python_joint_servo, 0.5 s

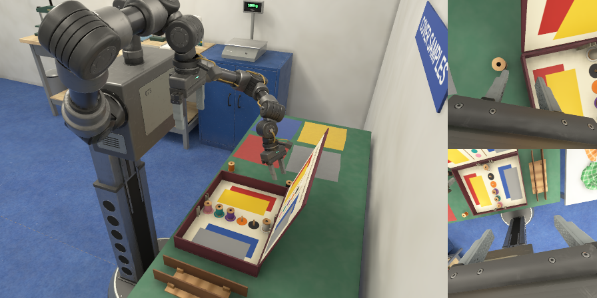R joints 144 30 -90 124 -84 54 -173, 342 -178 1363, 0 0 -100, 0 -100 0, 110. L joints 59 45 -78 108 -63 -36 -68, 529 241 906, 38 -17 -91, -44 -90 -2, 49. Torso joints 841. Base. Camera 699 -841 1752, -30 77 -56, 93 37 0
right.servo_j([2.514, 0.519, -1.569, 2.163, -1.467, 0.937, -3.012])
right.gripper.move(0.110)
left.servo_j([1.033, 0.785, -1.353, 1.883, -1.091, -0.625, -1.195])
left.gripper.move(0.049)
torso.move(0.841)
base.move(0.000, 0.000, 0.000)

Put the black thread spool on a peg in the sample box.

right.servo_j([2.515, 0.518, -1.568, 2.163, -1.467, 0.938, -3.011])
left.servo_j([1.053, 0.768, -1.354, 1.623, -1.046, -0.450, -1.446])
left.gripper.move(0.053)
